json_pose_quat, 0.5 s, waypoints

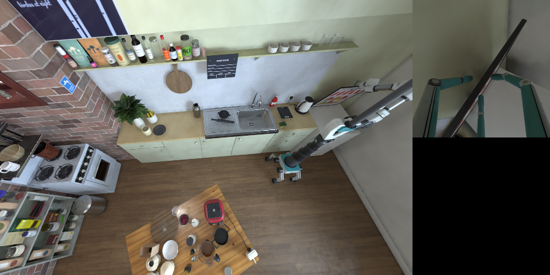R 582 -581 466, 55 -39 -74, -83 -14 -55, 54, tips 0 -30 199, 30 17 200, -31 17 200. Base. Camera -647 1320 1698, 50 -1 -87, -8 -100 -4
{"arm": {"position": [0.582, -0.581, 0.466], "rotation": [0.058, -0.663, 0.654, -0.359], "gripper": 0.054, "thumb": [0.000, -0.030, 0.199], "index": [0.030, 0.017, 0.200], "middle": [-0.031, 0.017, 0.200]}, "base": [0.000, 0.000, 0.000]}

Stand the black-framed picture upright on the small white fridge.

{"arm": {"position": [0.687, -0.580, 0.481], "rotation": [-0.013, -0.696, 0.641, -0.323], "gripper": 0.047, "thumb": [0.000, -0.031, 0.199], "index": [0.026, 0.015, 0.199], "middle": [-0.026, 0.013, 0.199]}}
